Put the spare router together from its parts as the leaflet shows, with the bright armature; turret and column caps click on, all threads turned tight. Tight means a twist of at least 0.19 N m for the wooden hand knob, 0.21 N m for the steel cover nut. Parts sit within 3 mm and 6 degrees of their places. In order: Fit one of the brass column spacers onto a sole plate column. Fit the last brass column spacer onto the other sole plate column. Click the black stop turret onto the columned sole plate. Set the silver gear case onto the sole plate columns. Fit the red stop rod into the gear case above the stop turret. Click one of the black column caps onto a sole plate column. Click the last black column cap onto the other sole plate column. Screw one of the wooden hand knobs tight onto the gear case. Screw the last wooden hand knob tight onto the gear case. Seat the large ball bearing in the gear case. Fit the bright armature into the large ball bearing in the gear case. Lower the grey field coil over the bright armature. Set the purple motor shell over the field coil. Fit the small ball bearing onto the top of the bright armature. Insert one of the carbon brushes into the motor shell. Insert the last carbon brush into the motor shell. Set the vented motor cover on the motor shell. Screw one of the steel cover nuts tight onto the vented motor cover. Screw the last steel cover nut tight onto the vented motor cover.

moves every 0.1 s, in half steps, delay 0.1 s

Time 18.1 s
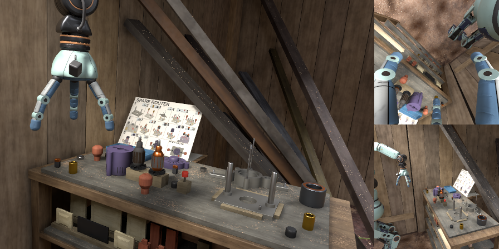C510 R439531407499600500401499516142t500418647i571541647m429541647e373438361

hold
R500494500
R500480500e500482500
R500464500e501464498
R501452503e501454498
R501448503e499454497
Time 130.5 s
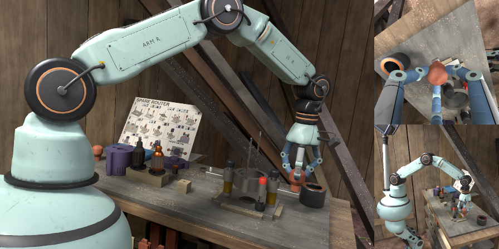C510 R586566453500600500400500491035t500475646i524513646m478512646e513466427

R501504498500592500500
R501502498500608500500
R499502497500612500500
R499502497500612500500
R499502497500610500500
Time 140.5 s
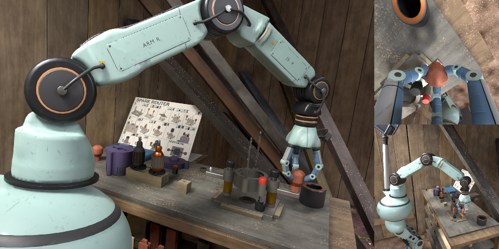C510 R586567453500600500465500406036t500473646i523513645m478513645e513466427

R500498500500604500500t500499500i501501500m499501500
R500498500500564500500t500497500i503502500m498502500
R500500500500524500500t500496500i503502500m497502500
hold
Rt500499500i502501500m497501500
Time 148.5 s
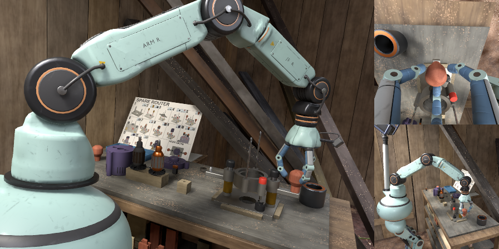C510 R586567453499600500419499442051t500466646i529517646m471517646e513466427

R500500500500392500500
R500500500500390500500
R500500500500388500500
R500500500500388500500
R500500500500388500500
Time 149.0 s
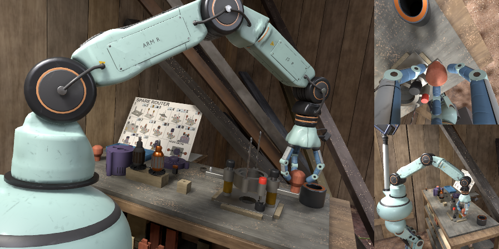C510 R586567453500600500498500400051t500466646i529517646m471517646e513466427

R500500500500388500500
R500500500499388502500
R500500500499388502500
R500502500500388500500
R500500500500390500500
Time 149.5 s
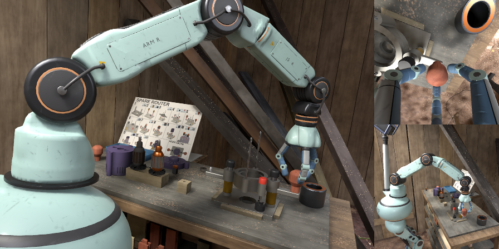C510 R586567453499600499591500458051t500466646i529517646m471517646e513466427

R500500500500390500500
R500500500500390500500
R500500500500388500500
R500500500499388502500
R500500500497390501500
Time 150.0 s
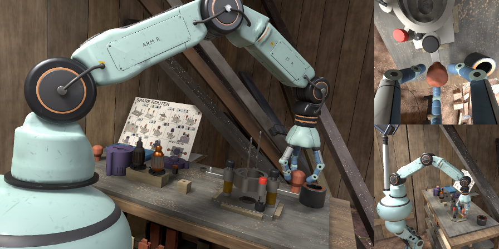C510 R586567453500600500582500557051t500466646i529517646m471517646e513466427

R500500500500390500500
R500500500500388500500
R500500500500388500500
R500500500500388500500
R500500500500390500500
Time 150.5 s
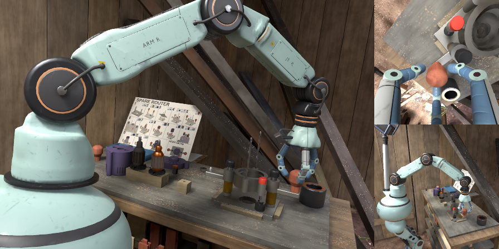C510 R586567453500600500502500600051t500466646i529517646m471517646e513466427

R500500500498390499500
R500500500498390499500
R500500500500388500500
R500500500499388502500
R500500500499388502500
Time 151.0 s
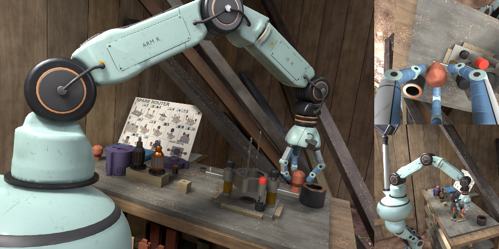C510 R586567453500600500415500553051t500466646i529517646m471517646e513466427

R500500500500396500500
R500500500500434500500
hold
hold
Rt500505500i495497500m505497500
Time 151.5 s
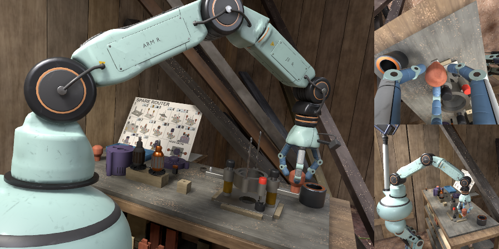C510 R586567453499600499401499485051t500466646i529517646m471517646e513466427

Rt500511500i490494500m510494500
Rt500511500i490494500m510494500
Rt500500499i499499499m501499499
Rt500507496i490494494m510494494
Rt500516492i481489488m520488488
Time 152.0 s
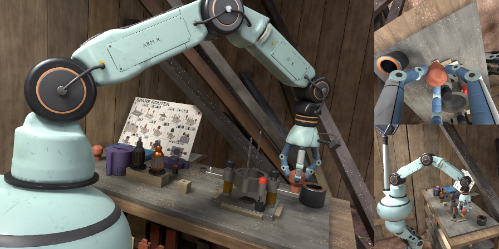C510 R586567453499600499401499485039t500471647i523513647m476514647e513466427

R500500500501506498500t500520491i477487487m524486486
R500498500501546498500
R500498500500588500500m523486488
R500498500500606500500
R500498500500610500500
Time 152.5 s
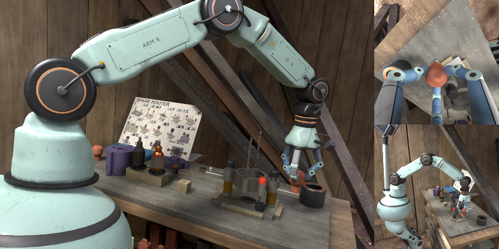C510 R586568453500600500402500519036t500473645i522512645m477513645e513466427

R500498500500614500500
R500498500500612500500
R500498500501610498500
R500498500501610498500
R499498497500612500500
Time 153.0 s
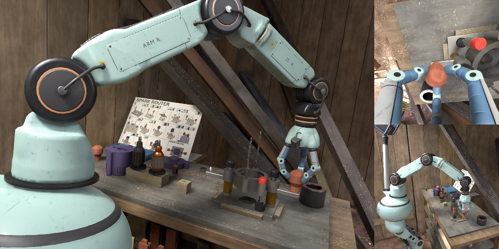C510 R586568453500600500466500594036t500473645i522512645m478513645e513466427

R499498497500614500500
R498498499500610500500
R498498499500612500500m522485487
R498498499500612500500
R498498499501612498500
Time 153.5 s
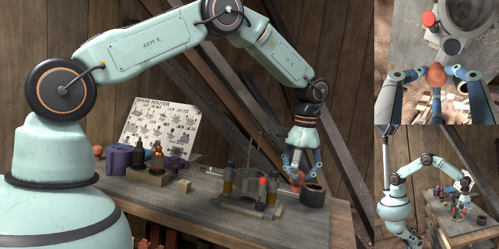C510 R586568453500600499564501577036t500473645i522512645m477514646e513466427

R498498499501612498500
R498498499502612501500
R498498499502612501500
R498498499500612500500
R496498498500612500500
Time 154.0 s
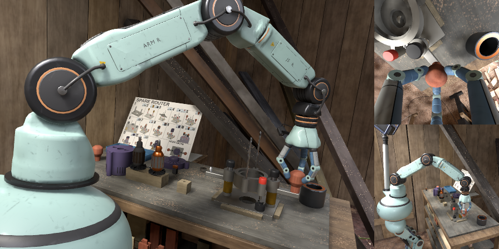C510 R586568453500600500599500483036t500473645i522512645m477513645e513466427

R496498498500610500500
R498498499500610500500
R497498501500612500500i477489488m521484487
R497498501500612500500
R497498501500610500500
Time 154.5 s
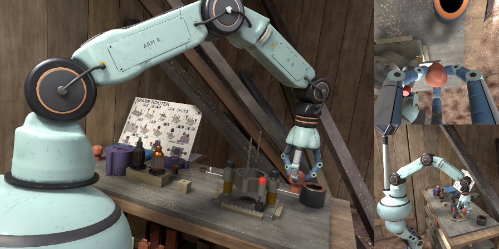C510 R586568453499600499535500406036t500473645i522512645m478513645e513466427

R497498501501612498500
R497498501501612498500t500514495i482491492m517488491
R497498501500612500500t500505499i494497498m506496498
R497498501500604500500t500499500i501500500m499501500
R497498501500564500500t500497500i502502500m497502500
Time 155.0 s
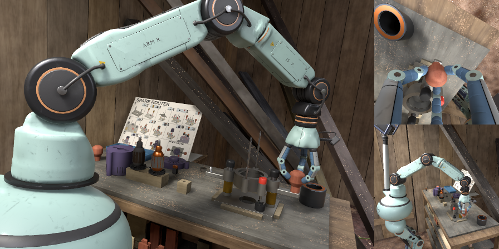C510 R586568453500600500437499423037t500472646i523512646m477513646e513466427

R500500500500524500500t500497500i502502500m497501500
R500500500
hold
R500500500500492500500t500499500i502502500m498501500
R500500500500454500500t500498500i503502500m497502500
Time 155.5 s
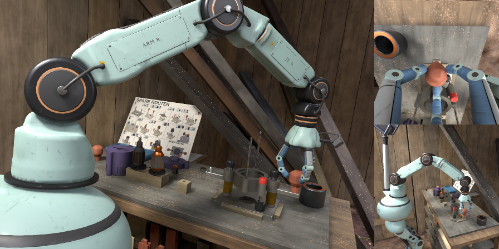C510 R586567453500600499417499444044t500469646i526514646m474515646e513466427

R500500500500416500500i503502501m497502501
R500500500500398500500t500498501
R500500500499394502500
R500500500499392502500
R500500500500394500500
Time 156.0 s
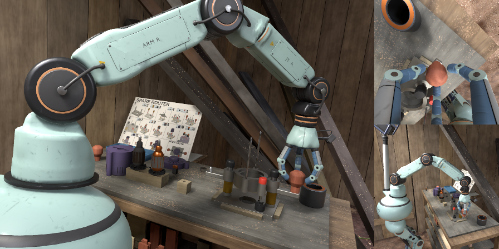C510 R586567453499600499484499401051t500466647i529517647m471517647e513466427

R500500500500394500500
R500500500500394500500
R500500500500392500500
R500500500500394500500
R500500500499392502500
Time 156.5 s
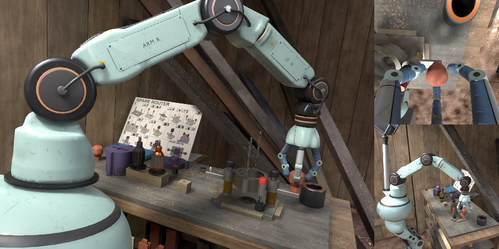C510 R586567453500600500575500434051t500466647i529517647m471517647e513466427

R500500500499394502500
R500500500500394500500
R500500500500394500500
R500500500500394500500
R500500500500392500500
